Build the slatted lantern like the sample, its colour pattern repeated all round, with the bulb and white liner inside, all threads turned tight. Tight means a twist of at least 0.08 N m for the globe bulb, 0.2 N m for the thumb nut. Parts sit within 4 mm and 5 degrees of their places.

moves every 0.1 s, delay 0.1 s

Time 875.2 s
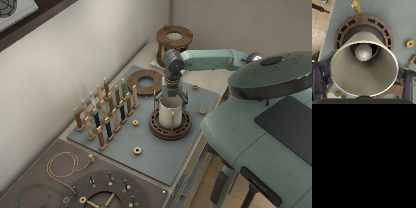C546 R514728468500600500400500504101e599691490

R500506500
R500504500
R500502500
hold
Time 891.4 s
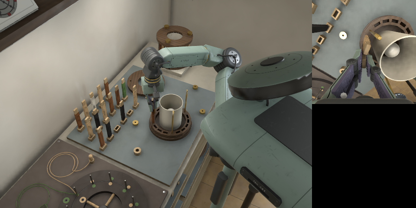C546 R494722464500600500598500521010e574689497

hold
hold
hold
R500495500
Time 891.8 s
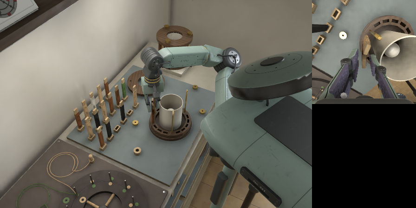C546 R494722464500600500598500521024e574689497

R500485500
R499474499
R496468498
R487471496500504500500
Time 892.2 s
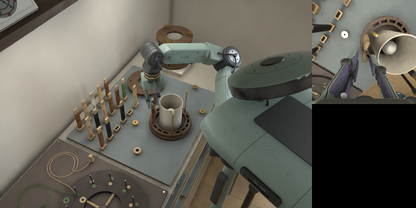C546 R494715464500600500598500521024e573687496

R474482492500510499500
R459493486500516500500
R446498481500521500500e450483490
R440500479500525500500e437497493
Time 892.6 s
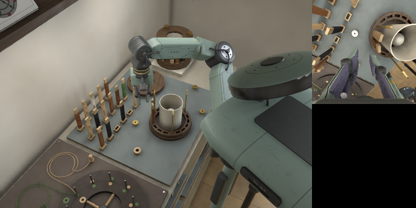C546 R482708459500600500600500506024e563678492

R436502478500526500500e433501489
R439508479500525501500e439506487
R446514481501523501500e448510487
R456519485501520501500
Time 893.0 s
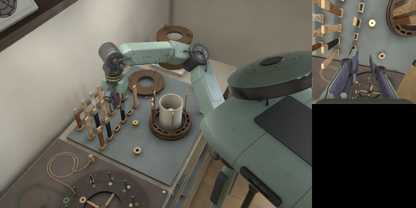C546 R457709450501600500596499470024e537677487

R470519491500514501500
R484514495500509502500
R494507498
hold
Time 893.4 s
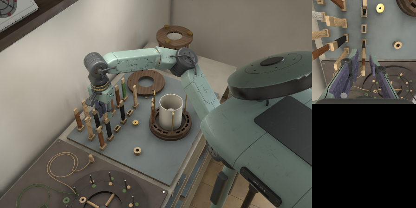C546 R446716447500600500589500454024e525680483

hold
R501510500500500500500
R501520501
R501524501
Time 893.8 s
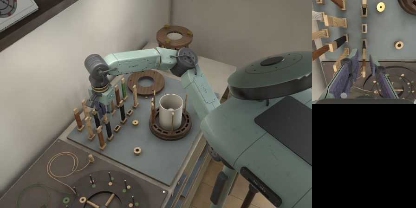C546 R447718447500600500589500454024e525680483

R500522501
R500514500
hold
hold
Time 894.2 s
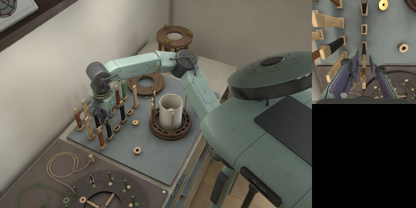C546 R447726447500600500589500454024e526684486

hold
R500499500500500500476
hold
hold
hold
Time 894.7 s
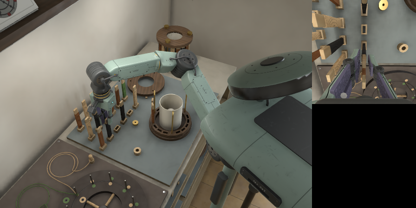C546 R447726447500600500589500454014e526684486

hold
hold
hold
hold
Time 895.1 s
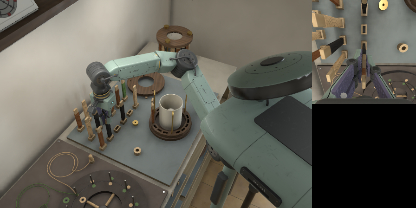C546 R447726447500600500589500454007e526684486

R500495500
R500486500
R503476500500499500500
R508469501500496500500
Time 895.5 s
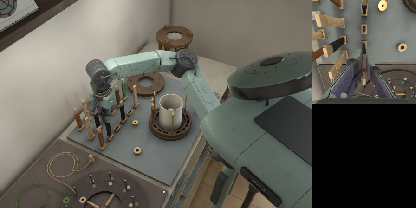C546 R447722447500600500589500454007e526683485

R519469503500488500500
R534473504500475500500
R548481505500464500500
R558488507500458499500
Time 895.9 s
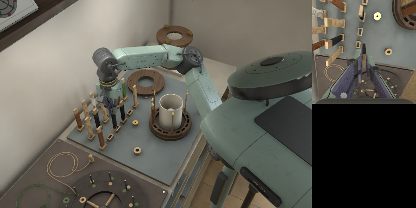C546 R457710448499600500597501477007e531680486

R562494508500456499500e540519522
R565498509500454499500e552509516
R561500510500461498500e556503510
R553501513500474498500e554500504
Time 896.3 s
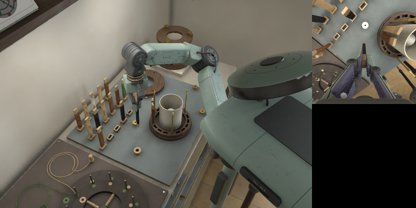C546 R482708452498600500593501537007e549685494

R539505514500486498500e546501502
R525510512e532505502
R514515507e517509503
R506520503e509512505
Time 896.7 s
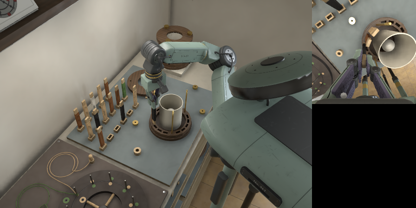C546 R496710457500600500585500553007e568686496

R501517501500500500500e504509504
hold
R500502500
hold
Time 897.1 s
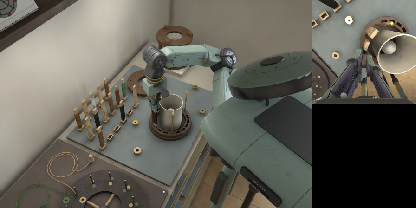C546 R497716457500600500585500553007e570690497

R500500500
hold
R499502500e504494497
R499505500e507492496
R500508500e509493496
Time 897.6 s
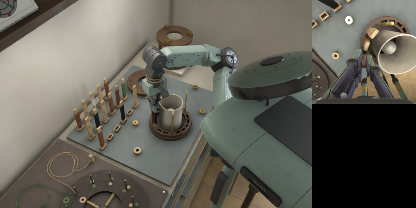C546 R497716457500600500585500553007e571689497

R500511500e507498498
R500514500e505502500
R500511500
R500506500
